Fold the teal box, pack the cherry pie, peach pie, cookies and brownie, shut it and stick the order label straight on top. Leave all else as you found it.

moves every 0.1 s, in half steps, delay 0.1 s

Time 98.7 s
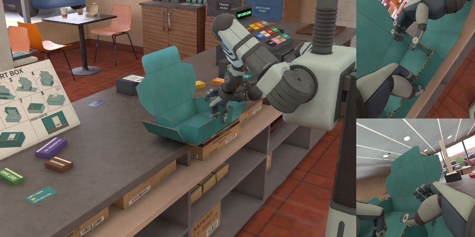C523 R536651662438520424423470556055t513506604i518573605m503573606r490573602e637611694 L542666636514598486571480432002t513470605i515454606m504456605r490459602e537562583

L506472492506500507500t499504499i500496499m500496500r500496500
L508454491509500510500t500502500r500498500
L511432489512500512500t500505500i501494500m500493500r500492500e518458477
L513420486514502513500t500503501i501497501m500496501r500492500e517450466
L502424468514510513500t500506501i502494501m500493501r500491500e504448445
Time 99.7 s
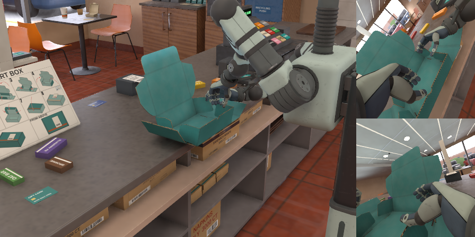C523 R536651662438520424423470556054t513506604i518573605m503573606r490573602e637611694 L537643625498600506553506416023t513479604i517443605m504443605r490443602e531547557

L411494412512552507500e449554307
Rt499500500 L423492389515552506500i500501500m500501500r500501500e483562299
L452498373518550503500t500499500r500502500e509580300
R503500497r499500500 L475506368522548500500t500493498i499504499m501502499r500504500
L496512392519542497500t500497500i500503500m500503500r500503500
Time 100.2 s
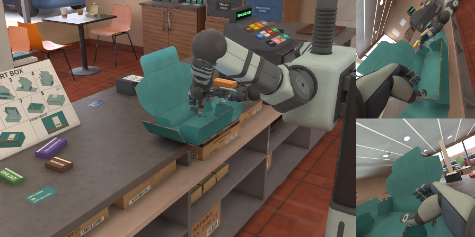C523 R535651662438520424423470556054t513506604i518573605m503573606r490573602e637611694 L517642601499598519511519402022t513478604i518444605m503444605r489443602e520562506

L503510427514532497500i500501500m500501500r500502500
L502508453507524499500t501493498i500503499m500502499
Rt498499500 L501506461504520500500t500500501i500501500m500501500e519600454
L504506460507518499500t500497500i500502500m500501500e520652458
Re500502500 L497506451510522496500t499505502i500497501m500499501e522644474
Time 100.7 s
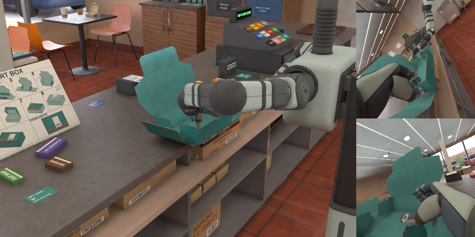C523 R536651662438520424423470556054t513506604i518573605m503573606r489574602e637611694 L517644582508595531484532407012t513472603i517448604m503446604r489446602e528587481

L476510429515536495500t500500501i500501500m500502500r500502500e513556490
L451518416519542495500t500497499m500501500r500503500e496474498
Rr499499500 L429520427522534494500t500499500i500499500m500501500r500501500e474420520
L421526445520522493500t500498500i500502500m500503500r500502500e458416539
L429530463516512494500t500498500i500501500m500501500e455444546
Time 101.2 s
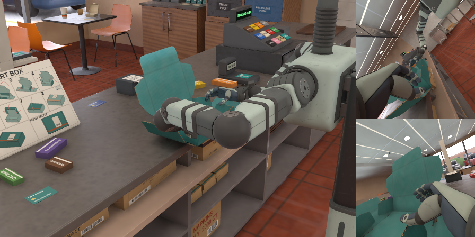C523 R535651662438520424423470556054t513506605i518573605m503573606r489574602e637611694 L508647567523588542461548421012t513472604i517448605m503448605r489448602e530599478

Rr500499500 L440528477514504493500t500501500i500499500r500501500e461480542
Rt498498500 L445524481513500495500t500498500i500502500m500502500r500502500e467506538
L450524485510500496500t500498499i500501500m500501500
L457522495509500495500t501491497i500504499m500502499
L461522501509500495500t500499500i500501500m500501500
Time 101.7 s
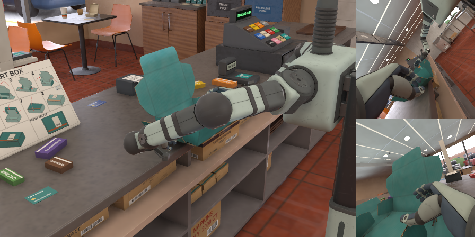C523 R535651662438520424423470556055t513505605i518573605m503573606r489573602e637611694 L491655560530580551460560430009t513471604i517449605m503450605r489450602e520595489

L463524500509500495500m500500501
Rt500502500i500499500m500499500 L457530504508498497500t500498500i500502500m500501500r500501500
Rt500508500i500495500m500497500r500501500 L447540519508498497500t500501501i500501500m500501500
Rt501514499i500492500m500496499 L441550532509500495500t500498500
Ri500494500 L453552545509502495500t500492497i500504499m500503499
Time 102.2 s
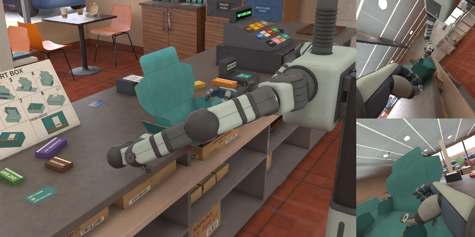C523 R536651662438520424423470556052t513507605i518572605m503572606r489573602e637611694 L479662561533575557463566435003t513467604i517451605m504451605r489452602e514610499

Rt500504500i500499500m500499500 L470544555506502496500t500501500i500501500m500501500
Rt499497500i500502500m500501500 L496528561503504497500
Rt499494500i500504500m500502500 L518514560i500499501
Rt499494500m500502500 L530504556501502503500
Rt499494500i500503500 L535498550t500504500i500498500m500497500r500498500
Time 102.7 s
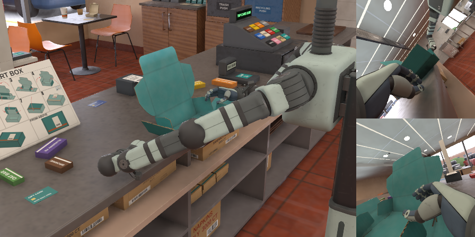C523 R535651662438520424423470556041t514516604i518568605m503570605r490574602e637611694 L473672575538571560464571439003t513468604i517452605m503453605r489452602e510625521

Rt498494500m500501500 L536500543500500500500i500498500r500497500
Rt498494500 L531500539t500502500m500498500r500498500
Ri500501500m500501500 L526492535t500504500i500496500m500496500r500496500
L524480530t500503501i500497500m500498500r500498500
Rt497495500 L523474527503500499500t500506500i500495500m500495500r500495500
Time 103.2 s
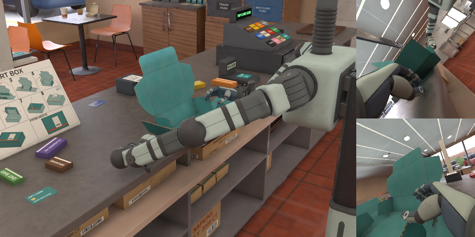C523 R535651662438520424423470556047t515512605i518571605m503572605r490574602e637611694 L481672587538571560463570439009t513471604i517450605m503450605r489449602e510622517

Ri500501500 L522474525505500498500t500502500i500498500m500498500r500498500
L520478524506500496500t500505500i500496500m500495500r500495500
L520480524508500497500t500505500i500495500m500495500r500495500
L521484526509500495500m500495500
L520488524509500493500m500496500
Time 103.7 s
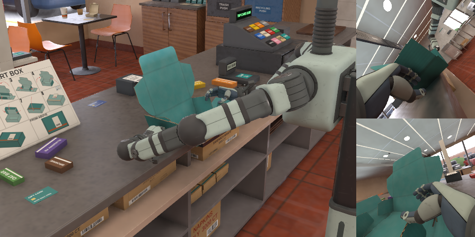C523 R535651662438520424423470556049t515510605i518572605m503572605r490574602e637611694 L486666593539568563465574442021t513478604i517444605m503444605r489443602e510619515

L515492515
L507496505503500499500m500498501
hold
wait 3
L504498502
L506498502m500501500
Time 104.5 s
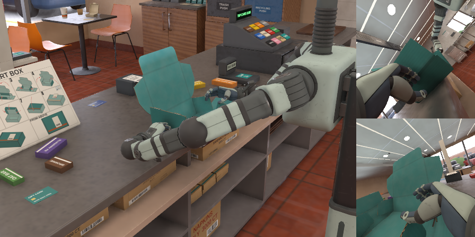C523 R535651662438520424423470556049t515510605i518572605m503572605r490574602e637611694 L488664597541563566467577446027t513480604i517441605m503440606r489441602e510621515

hold
hold
hold
R503510497
R502524490
R501530487
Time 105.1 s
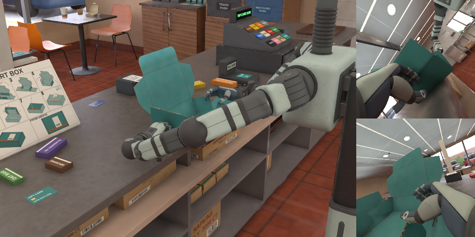C523 R535651662438520424423470556049t516511605i518572605m503572605r490574602e637611694 L488664597541563566467577446027t513480604i517441605m503441605r489441602e510621515

hold
hold
R505520498499498497500
hold
R505520498
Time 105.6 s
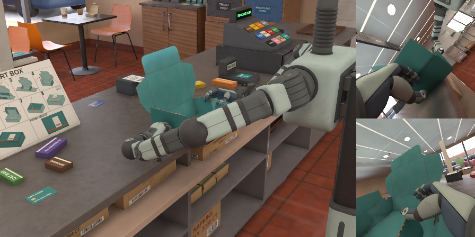C523 R535652661437520425423469556044t521516605i518572605m503572605r491574602e635613694 L489664597541563566467577446026t513480604i517441605m503441605r489441602e510621515

Lm500499500
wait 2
R506522496t492491500r499499500
Rt491497500i500499500m500498500r498498500
R508522497i500496500m500495500r498495500
R505518498t493499500r497494500
R503518497t494498500i500495500m500495500 L501500503
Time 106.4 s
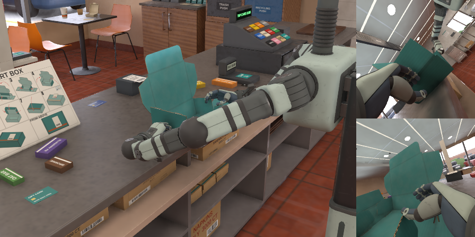C523 R535654660437520425423469556040t519518604i518571605m503570605r492572602e635613694 L489664597541563566467577446026t513480604i517441605m503441605r489441602e510621515

Rt494498500i500495500m500495500r497495500
R503518499t494498500i500495500m500495500r497496500
R503518499t494499501i500495500m500495501r497496501
R501518498i500495500m500495500r497496501
R501518498t494499501i500494500m500495500r498496500
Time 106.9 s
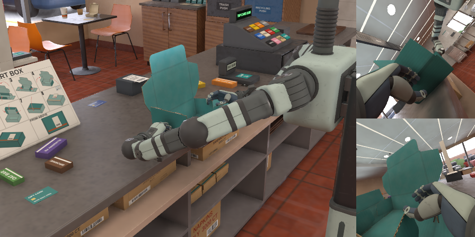C523 R535654660437520425423468556028t518523604i518564606m504563605r492564602e635614693 L489664597541563566467577446027t513480604i517441605m503441605r489441602e510621515

R501518498t495499501i500494500m500495500r498495500
R500520500t496505499i500496499m500498499r498494500
R500520500t498520492i500487496m500493497
Rt500532483i499480492m500489496
R503510499t500524487i499483494
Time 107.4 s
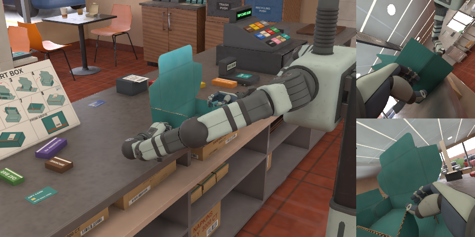C523 R535656660437520425423469556009t517534602i518554604m504556604r491555602e634615693 L489664597541563566467577446027t513480604i517441605m503441605r489441602e510621515

R503510497t500511494i500491497m500495499
Rt500502500i500492498m500499501
Rt499498502i500494499m500501502r498494500
Rt498492504i500496500m500503502r498499500
Rt498490504i500498500m500503501 Lm499499500
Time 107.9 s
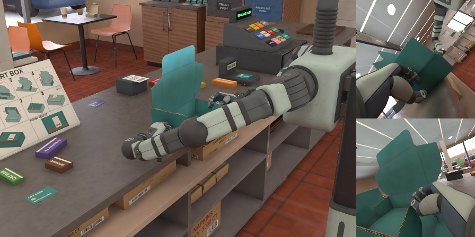C523 R535656659438520425423469555000t516544598i517550604m504548603r491554602e634615693 L489664597541563566467577446027t513480604i517441605m503441605r489441602e510621515

Rt498489504i500499500m500503501
Rt497489504i500501500m500503501r499501500
R504510500496500494500t497489504 Lm500499500
R504506502489500485500t496489503i500502500
R501502503481498473500t496488503i500502500
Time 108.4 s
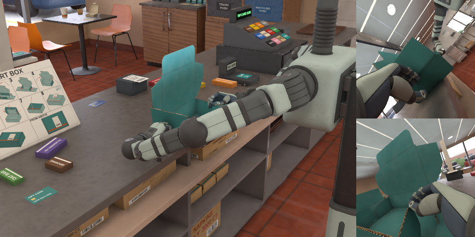C523 R535656659438520425423469556000t517538601i518550605m504552605r491554602e634615693 L488664597541563566467577446027t513480604i517441605m503441605r489441602e510621515

R498498504475498466500t496486503i500505501m500504501r499503500
R498498504476500464500t496490503i500503501m500502501r499501500 Lm501500500
R498500504480500470500t496488501i500505500m500505500r499505500
R501502503482500475500t496493501i500501500m500501500r498502500
R502504501486500481500t497491500i500504500m500504500r498506500
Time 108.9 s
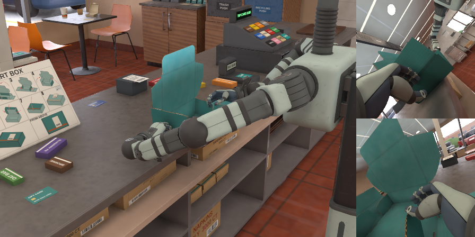C523 R534654660443523421419498558019t514524605i518555605m504555606r491555602e637606695 L489664597541563566467577446027t513480604i517441605m503441605r489441602e510621515

R504506502489498485500t498495500i500501500m500501500r497504500
R504506502492498488500t499493499i500504500m500504500r497508500
R504506502491500490500t500497500i500501500m500501500r496505500
R504506502491500490500i500504500m500504500r496508500
R504506502491500490500t501501500
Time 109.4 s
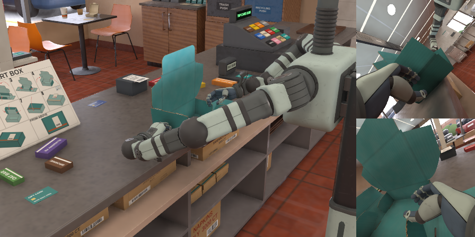C523 R534652660446523419419511557032t511515604i518559605m504560605r491560602e638602695 L489664597541563566467577446027t513480604i517441605m504441605r489441602e510621515

R504508502491500490500t501499500i500506500m500506500r496510500 Lm500500501
R504510500t501501500i500502500m500501500r496506500
R504510500496500494500t501497500i500504500m500504500r496508500
R504510500t501499500i500501500m500501500r496505500 Lm499500500
Rt500496500i500504500m500505500r495508500
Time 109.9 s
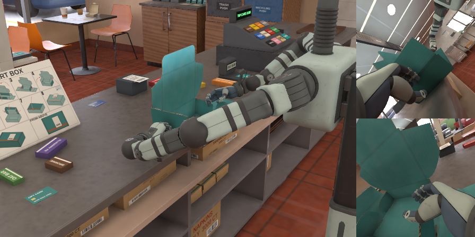C523 R534652659447524419420517557037t512515605i518564605m504564605r490567602e638600695 L489664597541563566467577446026t513480604i517441605m504441606r489441602e510621515

R506510500t500499500i500501500m500501500r496504500 Lm499499500
R506510500t500496500i500504500m500504500r495507500 Lm500499500
R507510499t500499500i500501500m500501500r496503500
Rt500496500i500504500m500504500r496505499
R507510499t500499500i500501500m500501500r496501499
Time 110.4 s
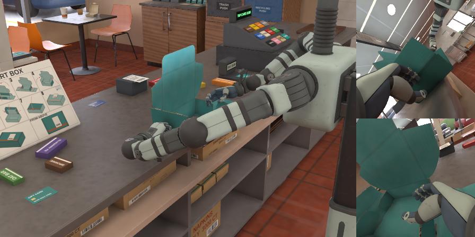C523 R535651659447524419420517557045t513511605i518568605m503568605r489574602e639600695 L489664597541563566467577446027t513480604i517441605m503441606r489441602e510621515

R507510499496500500500t500496500i500504500m500504500r496504499
R507510499t500498500i500501500m500501500r497501500
R507510499498500499500t500495500i500505500m500504500r497504500
R507510499498500499500t500493500i500507500m500506500r497507500 Lm500499499
R507508499497500501500t500490500i500510500m500510500r497511499
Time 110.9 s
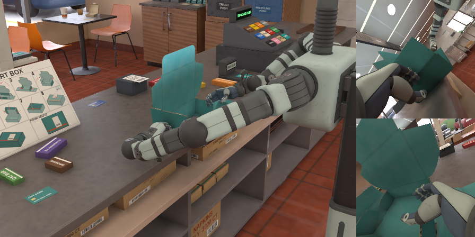C523 R536652659447524419420516558052t512507605i518571605m503572605r489576602e639600695 L488664597541563566467577446027t513480604i517441605m503441606r489441602e510621515

R507508499t500489500i500511500m500511500r497512499
Rt500491500m500509500r497512498
Ri500505500r497510498
Rr497507499
Lm501500501
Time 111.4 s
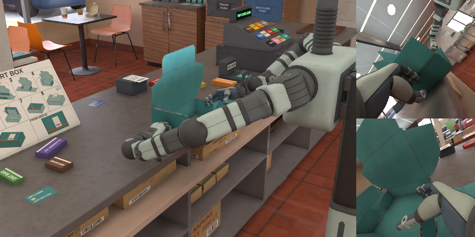C523 R536652658446523419419515557079t512494604i518585605m503585606r489590601e640601695 L488664597541563566467577446027t513480604i517441605m503441604r489441602e510621515

R505506504498498499500t500502500i500498500m500499500r499498501
R507508505497494501500t500505500i500496500m500496500r500493501
R508508506498488504500t500505500i500496500r500491501
R508508506498486504500t500505500i500496500m500496500
R508508506498484504500t500504500i500495500m500496500r498495500
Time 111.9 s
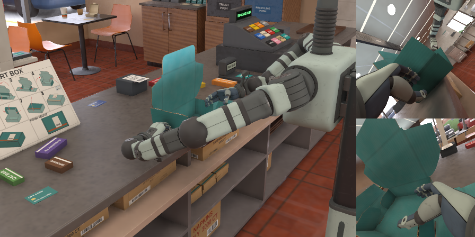C523 R537653658450523417417513554072t512498605i518582605m503583606r491586602e640601695 L488664597541563566467577446027t513480604i517441605m504441605r489441602e510621515

R508510506500486504500m500496500r498496500
R509510504501488507500t500505500i500498500m500499499r498495500 Lm499500500
R507512503505492509500t501520500i500491501m500495500r498494500
R504512500508494508500t502528497i499485500m500492499r498494500
R502512501507498505500t503538491i499478498m500487499r498495500
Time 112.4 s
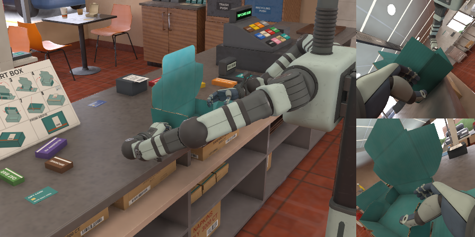C523 R539654659457523412411506545059t513506605i518576606m503578605r492577602e639603695 L489665597541563566467577446026t513480604i517441605m503441605r489441602e510621515

Rt503539483i499474494m500482497r498495500
R501508503500500500500t501520491i500484495
R501508503502498501500t500502499i500495498m500493499 Lm500499500
R501508503t499490506i500502501m500501501
R500508504500500500500t497482508i500505502m500501502r498495500
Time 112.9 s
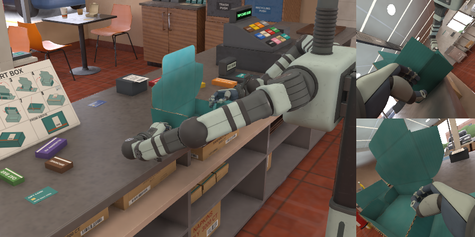C523 R539654660457526413410500544000t516545595i517551602m504558603r492569602e638603695 L489664597541563566467577446026t513480604i517441605m503442605r489441602e510621515

R498508504500500500500t497473508i501511503m500505502
R498508504500500500500t497480505i501506502m500500501r498492500 Lm500498501
R500508504502500501500t498483503i501505501m500501501r498496500
R501508503501498503500t498492501i500499500m500497500r498495499
R501508503501498503500r497496499 Lm501499500
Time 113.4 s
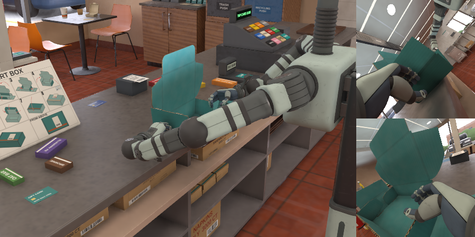C523 R538655660457527414410497544030t514518604i518560605m504561605r491560602e637603695 L489664597541563566467577446027t513480604i517441605m503441606r489441602e510621515

R501510503502500501500t498502500i500498500m500499500
R501510503504500502500t499504499m500499500r498499501
R501512503504498502500t500519496i500491498m500496499r499501501
R501512503504498502500t502534487i499482494m500491497
R501512503502500501500t504539480i499477491m500488496
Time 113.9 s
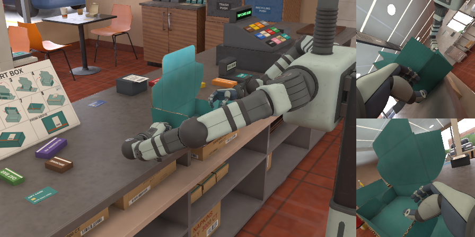C523 R538655661456530415410492543025t514521604i518557605m504558605r490555602e637604695 L489664597541563566467577446027t513480604i517441605m504441606r489441602e510621515

R500510504500500500500t502525487i499485494 Lm499500500
R500508504t500507498i500494498m500497500
Rt500498503i500497500m500503502
Rt500492504i501500501m500505503
Rt500490504i500502501m500505502
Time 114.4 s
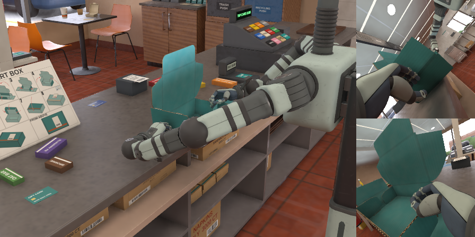C523 R538655661456531416410489543000t514542598i517549603m504549602r491555602e636604695 L489664597541563566467577446027t513480604i517441605m503441605r489441602e510621515

Rt499490503i500503500m500504501
Rt499491503i500504501
Rt499492502i500504501m500502501
hold
R502508501498500499500t499495501 Lm500500499
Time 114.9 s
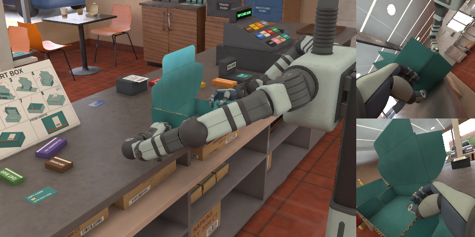C523 R538655661456531416410490543011t514530603i517553605m504554604r491555602e636604695 L489664597541563566467577446027t513480604i517441605m503441605r489441602e510621515

R501508503499500502500i500502500m500501500
R502510505503500508500t499497501
R504512506504500510500t498497500
R502512505506498511500 Lm500500501
R500512504506498511500t498498500
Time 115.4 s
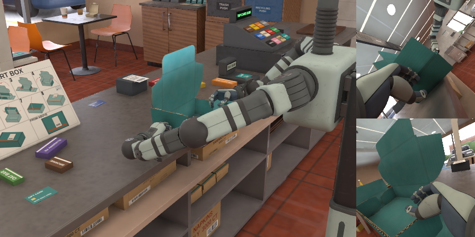C523 R538656662454531417411484543017t515526604i517555605m504556605r491555602e637605695 L489664597541563566467577446026t513480604i517441605m503442604r489441602e510621515

R501510503505498513500
R506508502507500514500
R507508503507500514500t497497500i500501500m500501500 Lm501499500
R507510503506500511500t496496500
R506510500502500505500t495495500
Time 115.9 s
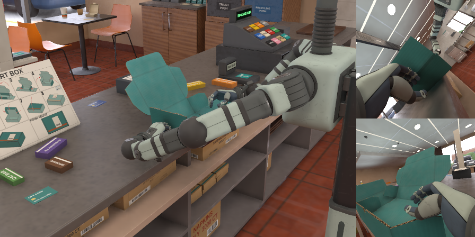C523 R537657663451532419413471541018t516525604i517555605m504556605r489557602e635608694 L488665597541563566467577446026t513480604i517441605m503442605r489441602e510621515

R504512500t494495500
R502500501500500500500t493495500
R502500501t492495500 L502498501
Lm499499500
Rt494498500
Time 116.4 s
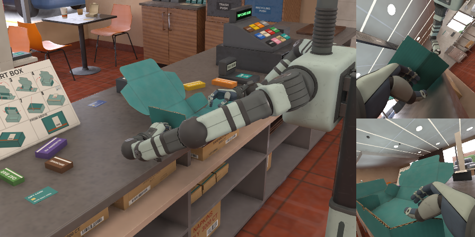C523 R537656664451533419413470540023t513521604i517556605m504557605r489557602e635607694 L488665597541563565467577446026t513480604i517441605m504441605r489441602e510621515

hold
hold
R504512502498500504500t497500500
R506520502498502506500
R506522502498502506500t497500500
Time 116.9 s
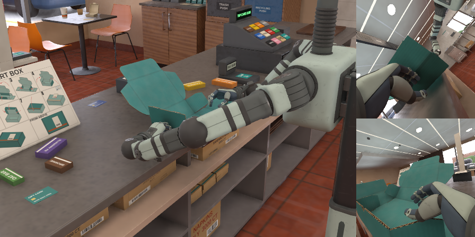C523 R537656664451532419414468540024t512520605i517556605m504557605r489557602e635608694 L488664597541563566467577446027t513480604i517441605m503441605r489441602e510621515

R506520500t495500500
hold
hold
Rt492498499
R504514500t491496499i500502500m500502500r500502500 L496504494497498501500m500500501
R502504501498502504500t490494498i500503500m500503500r500503500 L485514474491496507500
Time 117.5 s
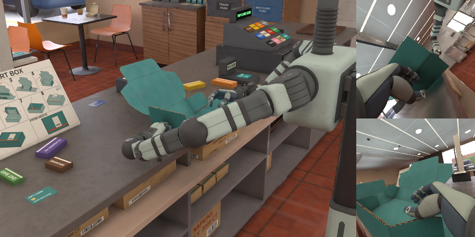C523 R537657664450532420415468541021t515523605i517556605m504557605r489557602e635609694 L489664597541563566467577446027t513480604i517441605m503441605r489441602e510621515

R497498501501504507500t490494499m500502500r500502500 L475522457485494509500
R494498500504508510500t491492498i500504500m500503500r500503500 L470522448485496509500m500500499
R489498500505512513500t493495499i500502500 L466510442486498507500t500501500i500499500r500499500
R486500498505514515500t496494499i500503500m500503500r500504500 L458484435483500508500
R484500496505512515500t497495499i500503500m500503500 L458454441479500513500t500502500i500498500m500498500r500498500
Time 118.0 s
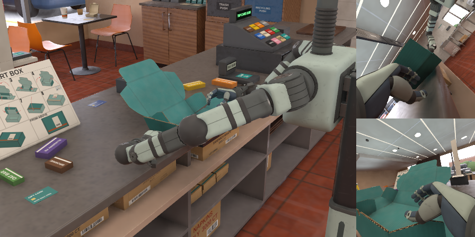C523 R535655664444532424418463544032t509516604i517561605m504561605r489561602e635609694 L481669586535572560465569437027t513480604i517441605m503441605r489440602e510618512

R485500489506508516500t499495500m500503500r500503500 L465424470476498516500
R488500486508506517500t499496500i500502500r500502500 L475404502474498515500t500502500i500498500m500497500r500498500
R488500486508506517500t500497500 L482394523472496514500
R490502487508506517500t501498500m500501500 L492396540470496515500t500503500i500498500m500498500r500498500
R494506489510504517500t501499500 L503412560466496518500
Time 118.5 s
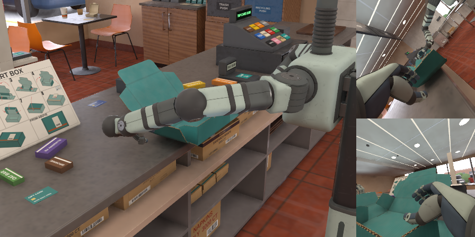C523 R530654662435529430427450547040t509512604i517564605m504564605r489564602e631613693 L472651580524587543459549424032t512483604i518438605m503438605r489438602e508595510

R498510490509502515500t501499500 L513430582464496519500
R500512494504502510500t500499500 L521450598464498518500
Rt499499500 L527472605464500513500
L534502605468500504500
Rt496499500 L536522604473500497500
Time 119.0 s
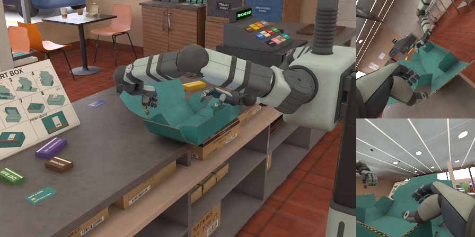C523 R529653661431527433433441545038t514513604i517564605m503565605r489565602e628617692 L475636600510599514455517412035t512485604i518437605m503437605r489437602e510571528

L539532603474502495500
L532526588478502495500
Rt494499500 L520514550488500497500
R500510496 L505504513
hold
